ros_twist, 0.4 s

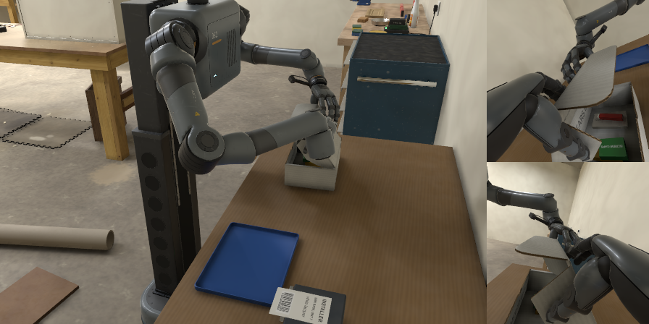R 392 85 164, -36 60 -71, 22 80 56, 88, tips 18 -5 124, 28 100 124, 6 99 124, -17 99 121. L 376 242 162, 13 -44 -89, -58 70 -42, 88, tips 18 5 124, 28 -99 125, 6 -99 125, -17 -99 121. Base. Camera 660 -1161 741, -34 82 -47, 93 37 -2

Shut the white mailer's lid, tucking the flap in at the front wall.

right_twist: {linear: {x: -0.029, y: -0.006, z: -0.030}, angular: {x: 0.10, y: -0.28, z: 0.09}}
right_gripper: {position: 0.085}
right_thumb: {thumb_x: 0.000, thumb_y: 0.000, thumb_z: 0.000}
right_index: {index_x: 0.000, index_y: 0.000, index_z: 0.000}
right_middle: {middle_x: 0.000, middle_y: 0.000, middle_z: 0.000}
right_ring: {ring_x: 0.000, ring_y: 0.000, ring_z: 0.000}
left_twist: {linear: {x: -0.029, y: -0.006, z: -0.029}, angular: {x: -0.01, y: -0.33, z: -0.04}}
left_gripper: {position: 0.086}
left_thumb: {thumb_x: 0.000, thumb_y: 0.000, thumb_z: 0.000}
left_index: {index_x: 0.000, index_y: 0.000, index_z: 0.000}
left_middle: {middle_x: 0.000, middle_y: 0.000, middle_z: 0.000}
left_ring: {ring_x: 0.000, ring_y: 0.000, ring_z: 0.000}
cmd_vel: {linear: {x: 0.000, y: 0.000}, angular: {z: 0.000}}
